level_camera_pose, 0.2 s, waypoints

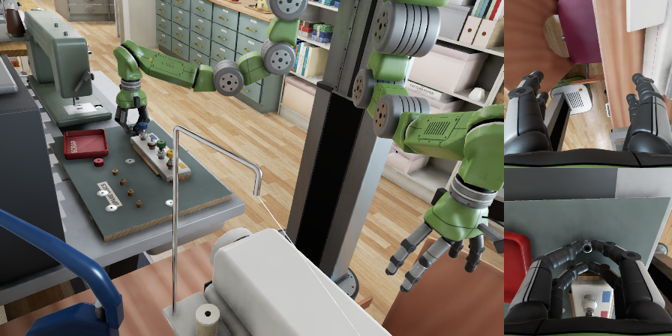R -336 591 1139, -1 100 0, 80 0 60, 8, tips 18 -12 146, 18 11 146, -18 6 143, -18 -6 143. L 366 443 458, 0 100 0, -93 0 -38, 126, tips 18 74 147, 18 -74 147, -18 -74 147, -18 74 147. Base. Camera 625, 6 52 85, 99 -12 0
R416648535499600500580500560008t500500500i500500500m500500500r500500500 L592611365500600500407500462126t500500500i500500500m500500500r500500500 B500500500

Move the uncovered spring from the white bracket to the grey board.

R416648535499600500580500560000t500499500i500500501m500501500r500499500
